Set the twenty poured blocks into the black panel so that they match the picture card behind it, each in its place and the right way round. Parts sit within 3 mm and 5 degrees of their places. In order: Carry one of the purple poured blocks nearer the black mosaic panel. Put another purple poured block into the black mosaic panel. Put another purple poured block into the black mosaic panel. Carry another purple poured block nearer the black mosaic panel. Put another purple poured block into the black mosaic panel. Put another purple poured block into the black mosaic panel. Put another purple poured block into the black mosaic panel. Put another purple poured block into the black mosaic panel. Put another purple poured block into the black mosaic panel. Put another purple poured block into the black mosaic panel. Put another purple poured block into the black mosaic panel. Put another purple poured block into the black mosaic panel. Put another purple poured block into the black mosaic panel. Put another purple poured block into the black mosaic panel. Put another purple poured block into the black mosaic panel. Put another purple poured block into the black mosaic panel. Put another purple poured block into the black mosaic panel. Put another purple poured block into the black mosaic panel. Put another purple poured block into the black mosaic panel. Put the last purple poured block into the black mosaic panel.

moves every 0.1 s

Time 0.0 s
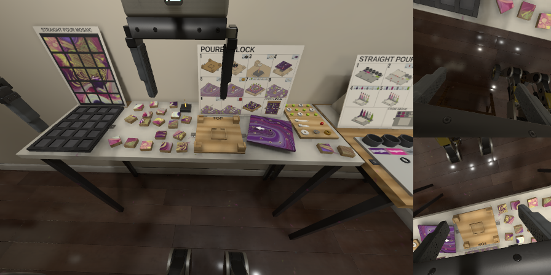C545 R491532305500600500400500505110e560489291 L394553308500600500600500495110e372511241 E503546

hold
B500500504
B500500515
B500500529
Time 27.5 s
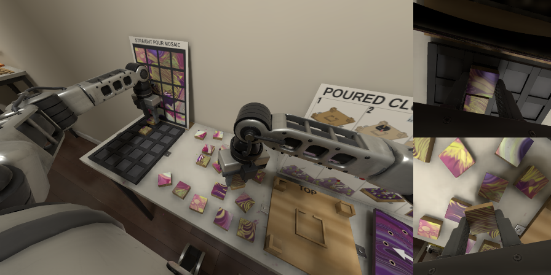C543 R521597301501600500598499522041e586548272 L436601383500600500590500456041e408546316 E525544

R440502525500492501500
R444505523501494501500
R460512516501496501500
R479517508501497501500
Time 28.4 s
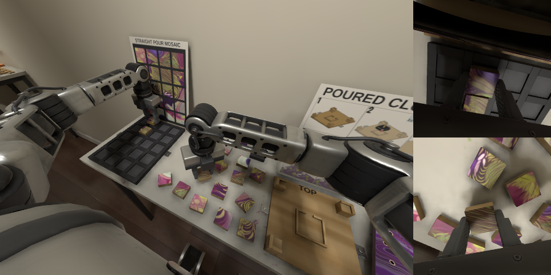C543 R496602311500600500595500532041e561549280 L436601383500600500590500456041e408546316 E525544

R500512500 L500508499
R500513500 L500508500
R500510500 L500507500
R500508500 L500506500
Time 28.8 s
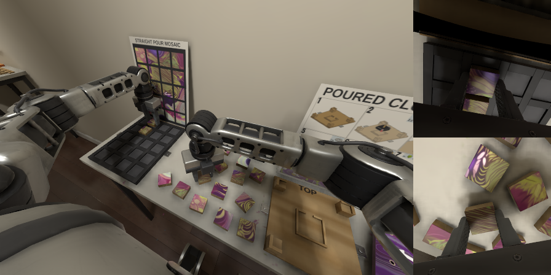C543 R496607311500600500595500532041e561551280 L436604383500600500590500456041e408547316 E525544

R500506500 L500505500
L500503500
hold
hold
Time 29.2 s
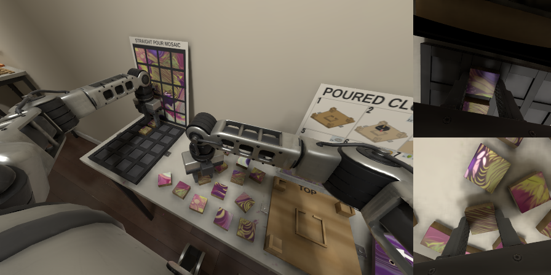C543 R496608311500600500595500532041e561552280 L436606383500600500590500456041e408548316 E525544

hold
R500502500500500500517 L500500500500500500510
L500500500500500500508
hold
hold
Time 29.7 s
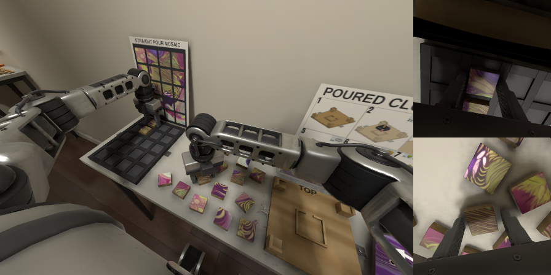C543 R496609311500600500595500532058e561552280 L436606382500600500590500456049e408548316 E525544

R500492500 L500494500
R500478500 L500485500
R511471494 L506480493500498500500
R531473483 L516483481500495500500
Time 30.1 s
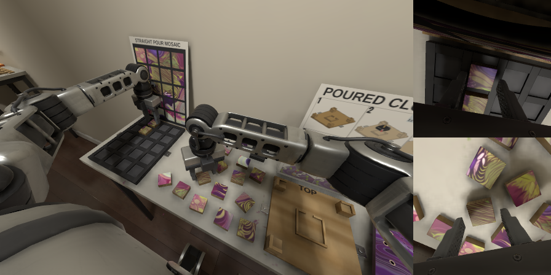C543 R498601310500600500595500532058e564548280 L437601381500600500590500457049e407546316 E525544

R549479474 L526489469500493500500e486495490
R556484469 L533495462500490500500e487494491
R558488467 L535499459500488500509e491498493
R559490467 L536500458499486499500
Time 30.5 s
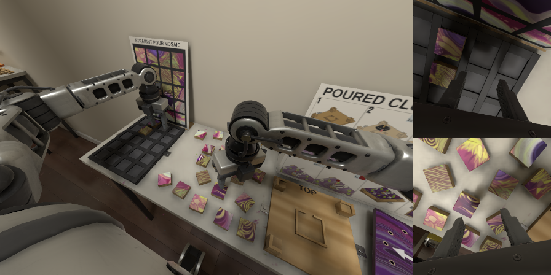C543 R520594298499600501595500532058e587546271 L450598366500600501595501470058e402545312 E525544

R559491467 L536500458499485499500
R559490467 L536500458499485500500
R559490467 L536500458500485500500
R559490467 L536500458500484499500
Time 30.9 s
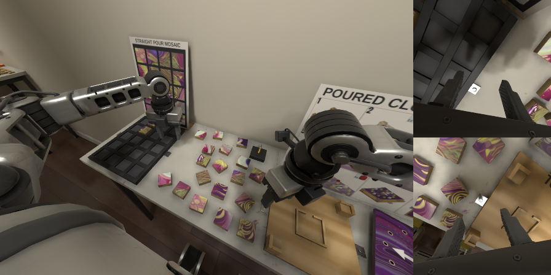C543 R545589284499600501595500532058e610544251 L465598348500600501600500492058e402547312 E525544

R559490466 L536499458499484499500
R559490467 L536499459499485500500
R559491467 L536500459499485500500e523510513
R559491467 L536500458500486500500e527511514
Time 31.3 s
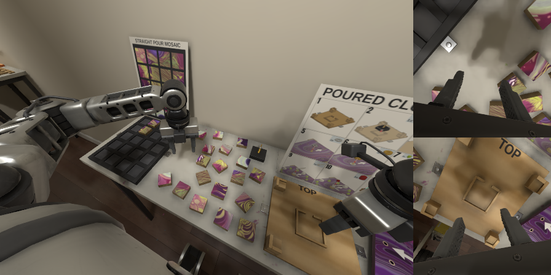C543 R571585270499600501595500532058e623539220 L480598330500600500599500515058e410551317 E525544

R558490467 L534499460500488500500e530512514
R556490469 L532499464500489500500
R547492474 L525501471499492500500
R534494481 L517503480499495499500
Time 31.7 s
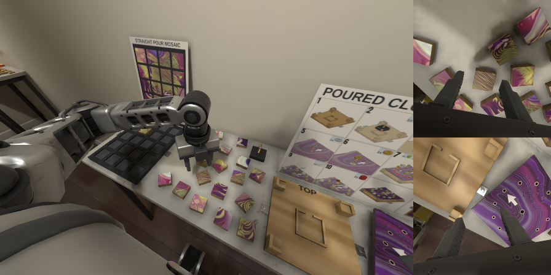C543 R594581256499600501595501532058e622534190 L494597314500600500595500530058e423556322 E525544

R520496489 L509504489
R509499495
R502500499 L501500499500500500500
hold
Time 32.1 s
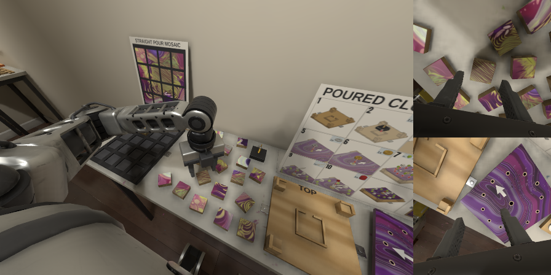C543 R599580253499600500595500532058e620532184 L496598311500600500595500532058e426558322 E525544

hold
hold
L500513501
L500525502
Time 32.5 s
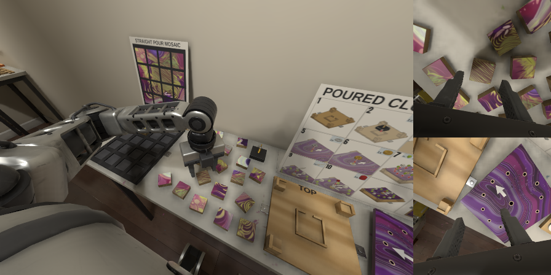C543 R599580253500600500595500532058e620532185 L496600311500600500595500532058e426559322 E525544

L500525501
L500518500
L500510500
L500504500500500500460
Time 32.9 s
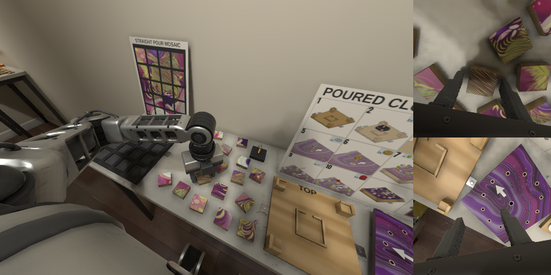C543 R599580253500600500595500532058e620532185 L496608312500600500595500532058e425562320 E525544

L500500500500500500460
L500500500500500500460
L500500500500500500490
L500498500500500500490
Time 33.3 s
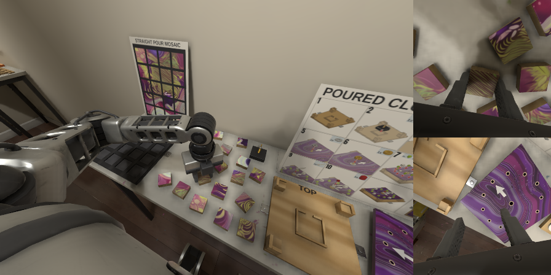C543 R599580253500600500595500532058e620532185 L496608312500600500595500532041e425562320 E525544

L500485500500500500490
L497473503500501500500
L483472516500507500500
L466478532500513500500
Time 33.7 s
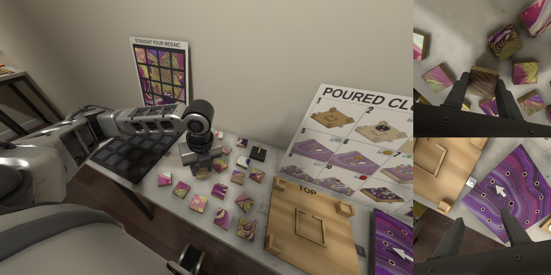C543 R599580253500600500595500532058e620533185 L493600314500600500596500528041e422558321 E525544

L455488543500517500500
L452496546500520500500
L451500547500522501500
L450500547500523501500
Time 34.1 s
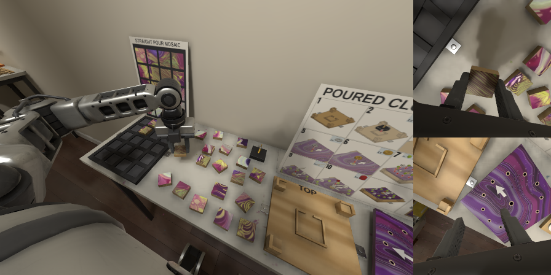C543 R599580253500600500595500532058e620532185 L473597334500600500600500500041e404549313 E525544

L450500547500523500500
L451500547501523500500
L452501546501521500500
L456503542501518501500e495494496
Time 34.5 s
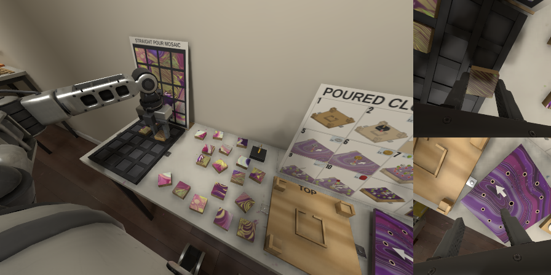C543 R599580253500600500595500532058e620533185 L452597354501600499595499468041e397544308 E525544

L468510530501512501500e499496500
L482515518501507501500
L493511508
L499504502500501500500
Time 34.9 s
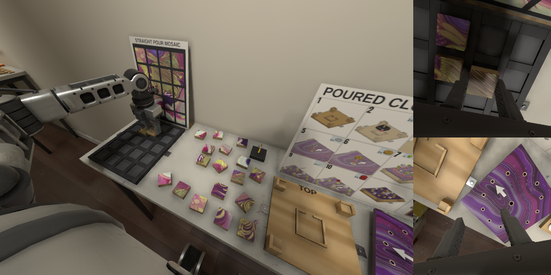C543 R599580253500600500595500532058e620532185 L442601363500600500590500456041e397543308 E525544

hold
hold
hold
L501505500
L501509500
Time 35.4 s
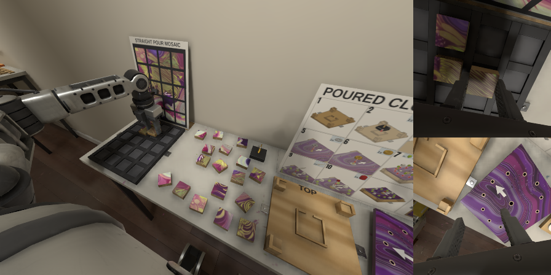C543 R599580253500600500595500532058e620532185 L443602363500600500590500456041e397544308 E525544

L501509500
L501507500
L500506500
L500506500
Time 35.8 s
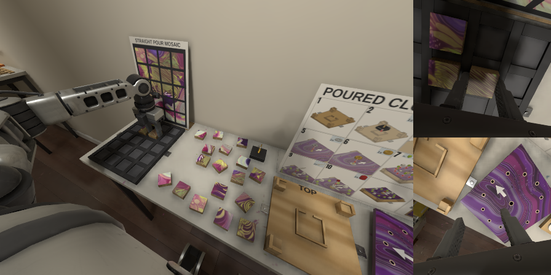C543 R599580253500600500595500532058e620532185 L443605364500600500590500456041e397544308 E525544

hold
hold
L500501500500500500510
L500501500500500500508
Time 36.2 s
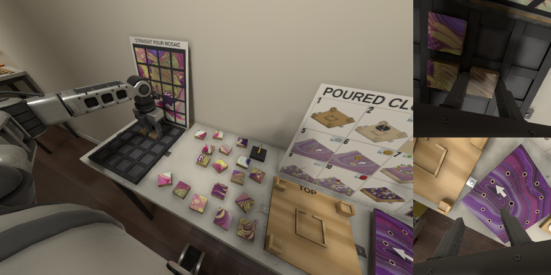C543 R599580253500600500595500532058e620532185 L443606363500600500590500456051e397545308 E525544

hold
hold
L500499500
L500489499
L503478498500503500500
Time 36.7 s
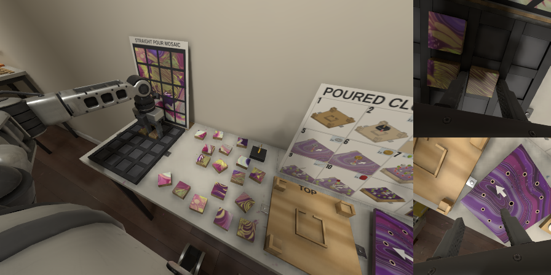C543 R599580253500600500595500532058e620532185 L443604363500600500590500456049e397544308 E525544

L518479492500514500500
L534487485500527500500
L543494486500536500500
L543497491500540500509
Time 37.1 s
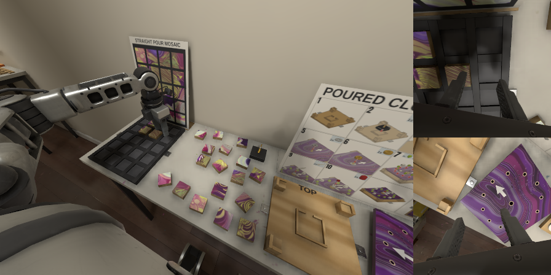C543 R599580253500600500595500532058e620532185 L455598358500600500569500428049e400545311 E525544

L543499497500541500500
L542500501500541500500
L542500506500541500500
L542499509500541500500e536501520
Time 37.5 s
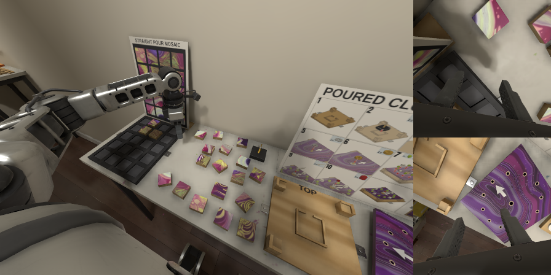C543 R599580253500600500595500532058e620532185 L473597359500600500515500401058e413549319 E525544

L542499512500539500500
L541499513500535500500
L532502512500526500500
L520503509501515500500
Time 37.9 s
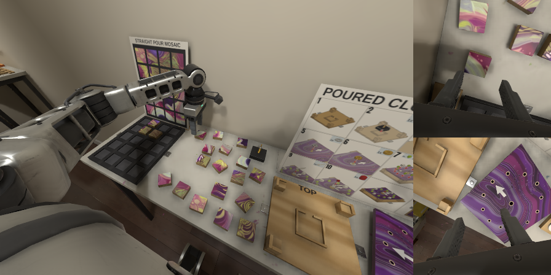C543 R599580253500600500595500532058e620532185 L490598364500600499465499406058e429549326 E525544

L509502505501506500500
hold
L500500500500500499500
hold
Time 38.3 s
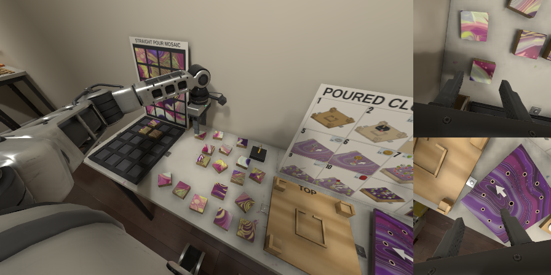C543 R599580253500600500595500532058e620533185 L493598365500600500459500409058e432549327 E525544

L500502500500500500500
L500513500
L500524500
L499524500
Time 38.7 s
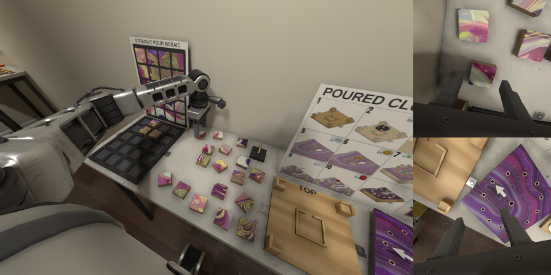C543 R599580253500600500595500532058e620532185 L492603365500600500459500409058e432551326 E525544

L500518500
L500510500
L500504500500500500460
L500500500500500500460
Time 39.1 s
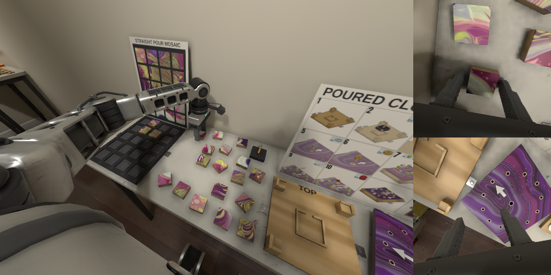C543 R599580253500600500595500532058e620533185 L493608365500600500459500409057e432553326 E525544

L500499500500500500460
L500499500500500500490
L500498500500500500490
L500487500500500500490
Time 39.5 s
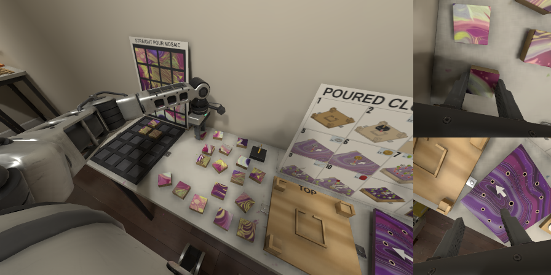C543 R599580253500600500595500532058e620532185 L492608365500600500459500409041e432553326 E525544

L497476498500499500500
L483472490500491500500
L467476480500481500500
L454486473500473500500
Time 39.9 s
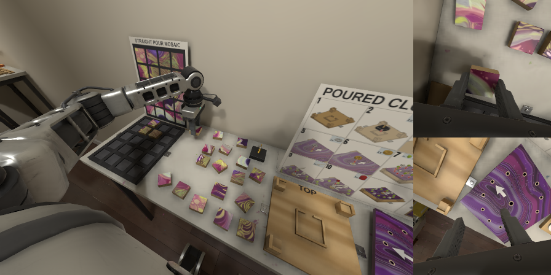C543 R599580253500600500595500532058e620532185 L485598361500600501472501404041e423549324 E525544

L448496469499467500500e445490474
L445501468499463500500
L445501467499462500500
L445501466499461500500
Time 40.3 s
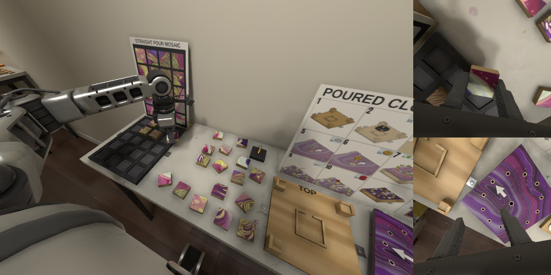C543 R599580253500600500595500532058e620533185 L465597349500600501517501401041e400545311 E525544

L445501467499460500500
L445500467499461500500
L446500467499464500500
L448502469499468500500
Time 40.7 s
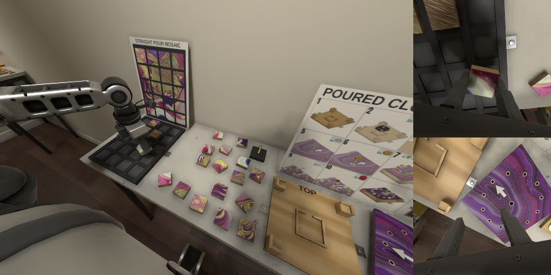C543 R599580253500600500595500532058e620533185 L439597333500600500573500432041e383531289 E525544

L453504472500474500500e485467452
L467509480500482500500e492480467
L483513489500490500500
L493511496
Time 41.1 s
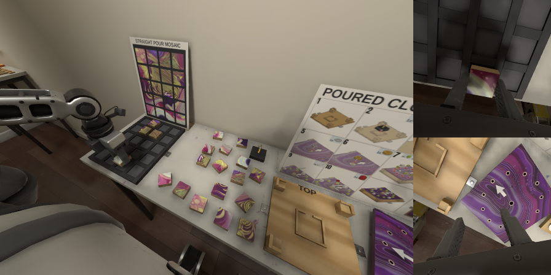C543 R599580253500600500595500532058e620533185 L424600325500600500589500455041e378521275 E525544

L497504499500499500500
L499500500
hold
L501501500
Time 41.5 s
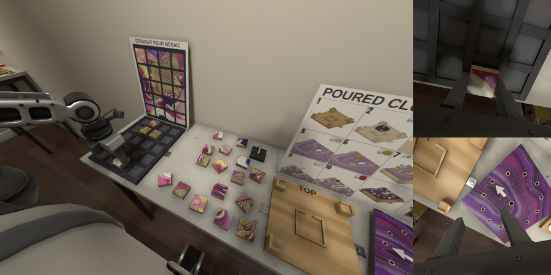C543 R599580253500600500595500532058e620533185 L423602324500600500590500456041e378520274 E525544

L500505500
L500508500
L500508500
L500506500
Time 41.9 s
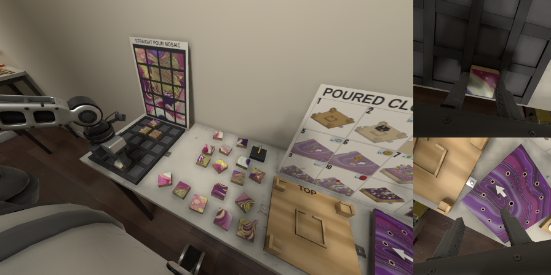C543 R599580253500600500595500532058e620533185 L424605324500600500590500456041e378521275 E525544

L500506500
L500506500
hold
hold
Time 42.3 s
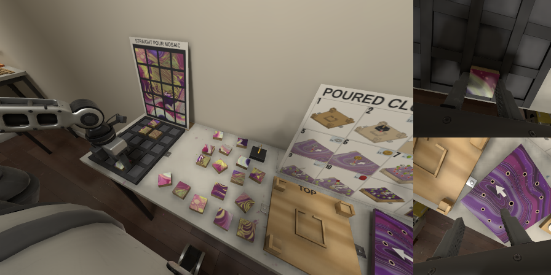C543 R599580253500600500595500532058e620533185 L423606324500600500590500456041e378521276 E525544

L500501500500500500510
L500501500500500500508
hold
hold
L501498500
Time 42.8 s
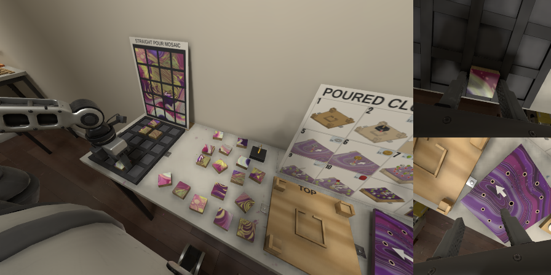C543 R599580253500600500595500532058e620533185 L423606324500600500590500456049e378521276 E525544

L501488500
L503477499500498500500
L521479492498491501500
L542488485495482502500
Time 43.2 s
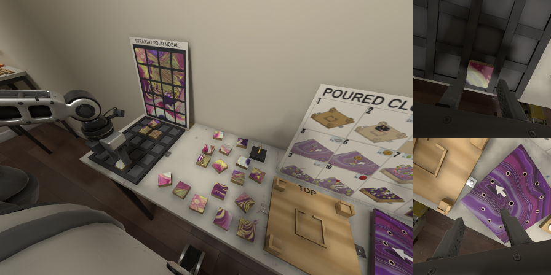C543 R599580253500600500595500532058e620533185 L427599323500600499592500461049e378521276 E525544

L555495481493474502500
L559498480492470501509
L557498480492470501500
L553498482493474500500
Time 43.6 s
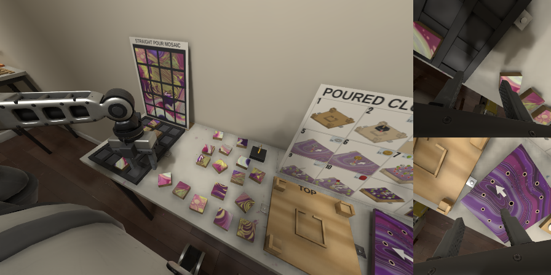C543 R599580253500600500595500532058e620533185 L452597314500599488600500501058e385534294 E525544

L540501487495482499500
L525503491497489499500
L511503495
hold
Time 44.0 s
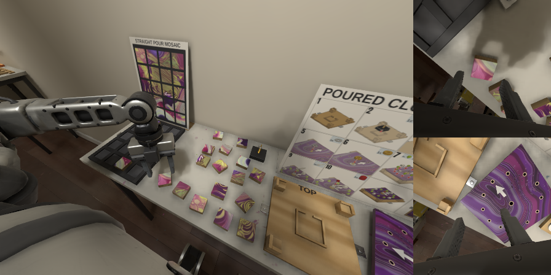C543 R599580253500600500595500532058e620533185 L464598310503599483598500520058e392542302 E525544

L500500500
hold
L500502501
L500512501
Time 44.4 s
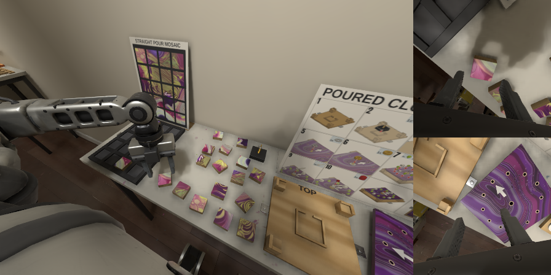C543 R599580253500600500595500532058e620533185 L464599310504599483598500520058e392542302 E525544

L501523500500499500500
L501523500
L500517500
L500510500
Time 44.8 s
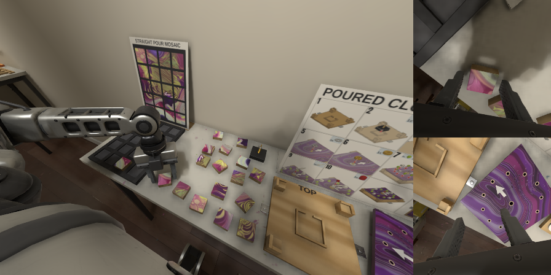C543 R599580253500600500595500532058e620533185 L464608310504598483598500520058e392545302 E525544

L500504500500500500460
L500500500500500500460
L500500500500500500460
L500500500500500500490
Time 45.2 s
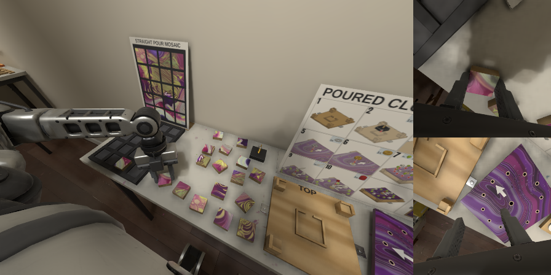C543 R599580253500600500595500532058e620533185 L464608310504598483598500520041e392545303 E525544

L500497500500500500490
L500485500500501500490
L496473502500504500500
L477473508500519500500
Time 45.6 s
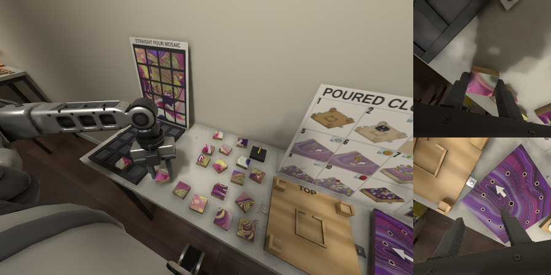C543 R599580253500600500595500532058e620533185 L463602310503599483598500518041e392543302 E525544

L458480515500536500500
L449489519499545500500
L449496519499547501500
L452500518500548501500
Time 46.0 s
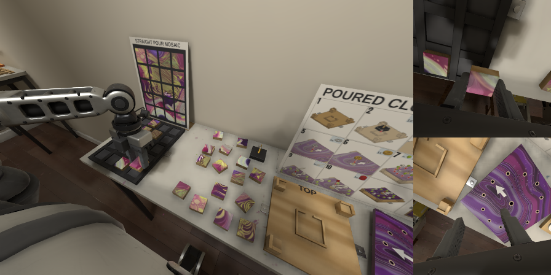C543 R599580253500600500595500532058e620533185 L441596319492598484587499451041e384533292 E525544

L454501518500549500500
L455501518500549500500e490486478
L456500518501549500500
L456499519501549500500
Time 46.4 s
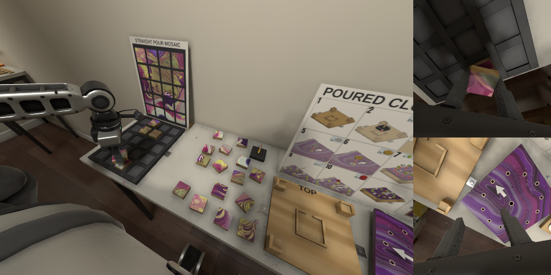C543 R599580253500600500595500532058e620532185 L422596327484599494533500405041e380526283 E525544

L454500519500548501500
L452501521500547500500
L452503521500544500500
L463508515500533500500
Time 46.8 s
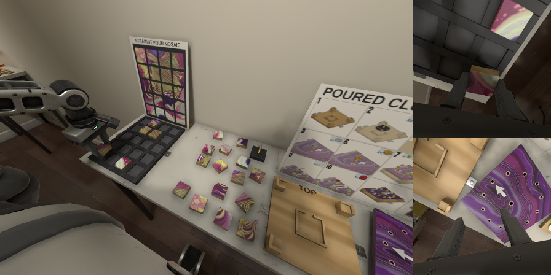C543 R599580253500600500595500532058e620532185 L401597335484599505468500405041e378519274 E525544

L477514509501520501500
L490511505501510501500
hold
hold
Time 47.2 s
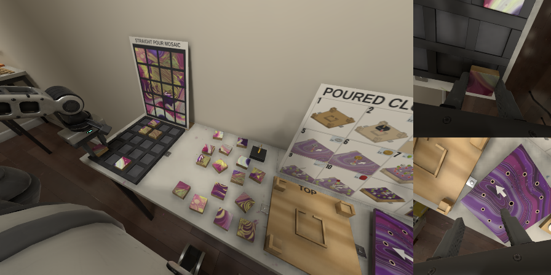C543 R599580253500600500595500532058e620532185 L397601337484598508456500410041e378518273 E525544

hold
L501504499
L501508499
L501508500
